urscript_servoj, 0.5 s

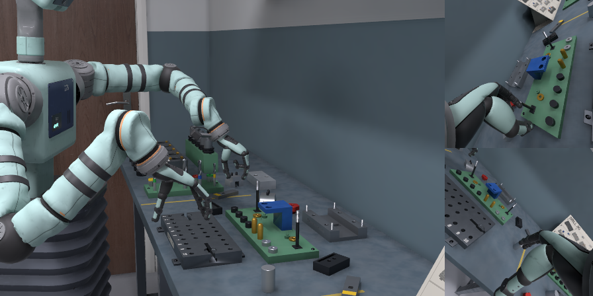R joints 16 38 12 125 87 -121 47, 423 -323 157, 0 -1 -100, 96 26 0, 81, tips 13 -10 103, 18 89 104, 3 90 105. L joints 80 55 -84 107 68 -68 90, 524 127 123, 0 1 -100, -98 21 0, 18, tips 12 -18 104, 12 -60 105, 5 -37 62. Torso joints 311. Base. Camera 550 -1332 500, -4 98 -20, 100 4 -1
servoj([0.2715, 0.6588, 0.2024, 2.1868, 1.5241, -2.1126, 0.8196]) # right
rq_move(0) # right
set_thumb([0.013, -0.010, 0.103]) # right
set_index([0.018, 0.089, 0.104]) # right
set_middle([0.003, 0.090, 0.105]) # right
servoj([1.3908, 0.9642, -1.4589, 1.8596, 1.1891, -1.1930, 1.5625]) # left
rq_move(198) # left
set_thumb([0.012, -0.018, 0.104]) # left
set_index([0.012, -0.060, 0.105]) # left
set_middle([0.005, -0.037, 0.062]) # left
set_torso([0.311])
set_base([0.000, 0.000, 0.0000])

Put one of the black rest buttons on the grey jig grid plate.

servoj([0.2694, 0.6561, 0.2023, 2.1860, 1.5205, -2.1108, 0.8160]) # right
servoj([1.2604, 0.8717, -1.5014, 1.7812, 0.9800, -1.1206, 1.6193]) # left
set_middle([0.005, -0.037, 0.063]) # left
set_torso([0.312])
set_base([0.000, 0.000, 0.0002])
